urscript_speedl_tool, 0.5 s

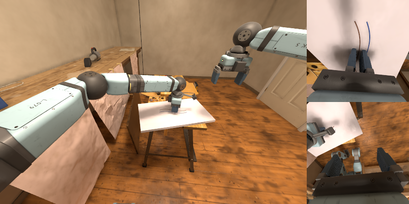R 331 192 435, 0 100 0, 100 0 -9, 94. L 136 415 501, 0 100 0, -23 0 -97, 13. Camera 1223, 0 58 81, 100 0 0

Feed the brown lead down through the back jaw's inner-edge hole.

speedl(in_tool([0.000, 0.000, 0.000, 0.00, 0.00, 0.00]), a=5) # right
rq_move(0) # right
speedl(in_tool([0.000, 0.000, 0.000, 0.00, 0.00, -0.02]), a=5) # left
rq_move(255) # left
